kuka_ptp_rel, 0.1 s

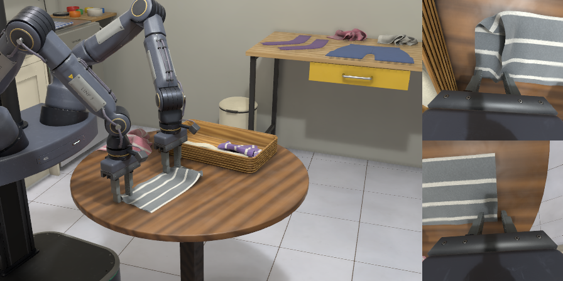R joints -15 52 -2 99 -30 37 46, 468 -91 17, 0 0 -100, -12 -99 0, 38. L joints 3 53 13 95 -45 45 35, 495 133 16, 0 -1 -100, -13 -99 1, 47. Torso joints 440. Camera 1275 -1134 731, -42 82 -39, 89 45 0

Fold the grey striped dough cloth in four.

L: PTP_REL {A1 0.22, A2 0.02, A3 0.01, A4 -0.13, A5 0.08, A6 0.08, A7 -0.31}
L: GRIP(52.7)
